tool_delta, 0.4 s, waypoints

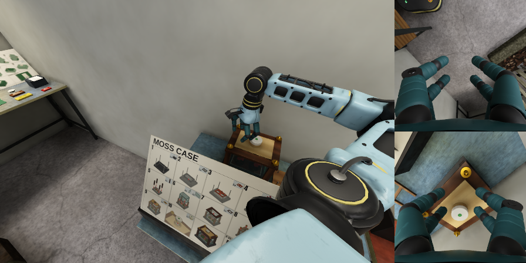R 183 414 419, 1 100 1, -31 -1 95, 47, tips 18 -32 130, 19 32 131, -19 32 131, -19 -32 131. L -552 402 -21, 0 100 0, -84 0 -55, 36, tips 19 26 131, 19 -26 131, -19 -26 131, -19 26 131. Base. Head -39 44. Camera 699, 0 70 72, 100 0 0

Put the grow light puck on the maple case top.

R626501487501501500501i500501500m500500500r500499500 L500500500500500500499t500500500i500500500m500500500r500500500 B500500500
